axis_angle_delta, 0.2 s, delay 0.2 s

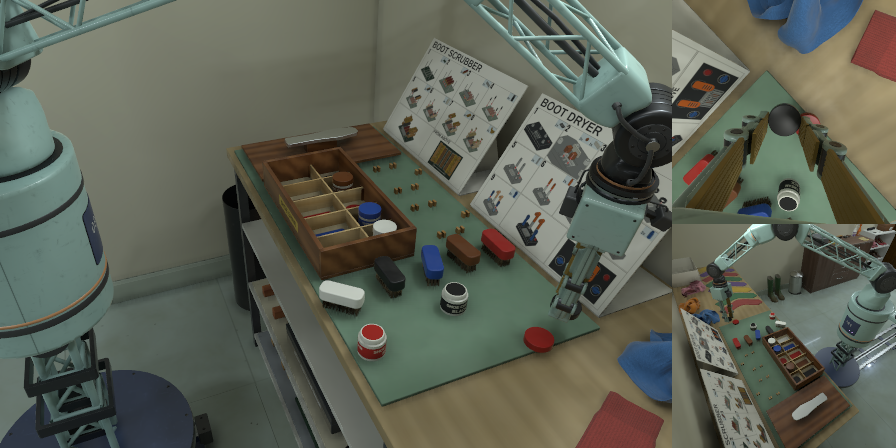R 868 -521 892, 2 14 -99, -78 -62 -10, 49. Base. Camera 229 -1028 1525, 32 76 -56, 92 -39 0

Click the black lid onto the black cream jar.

position: -6.6 6.4 1.7; rotation: -0.36 -0.01 0.93 12.6; gripper: 3.9
base: 0.0 0.0 0.0
